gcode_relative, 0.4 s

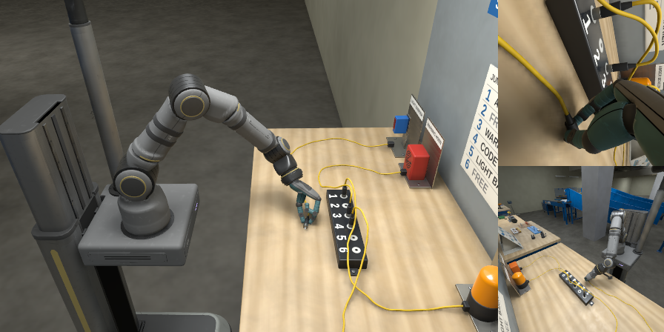R 511 21 13, -11 -49 -87, 97 -23 0, 1, tips 13 29 104, 14 50 106, 5 37 56. Base. Camera 416 -850 773, -6 83 -55, 100 4 -4

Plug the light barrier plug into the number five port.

G91 G1 X-0.3 Y-0.9 Z32.7 A2.6 B-2.4 C-1.8 S0.0
M100 (thumb) -0.8 -7.1 2.3
M100 (index) -1.2 7.2 3.2
M100 (middle) 0.1 0.6 -2.5
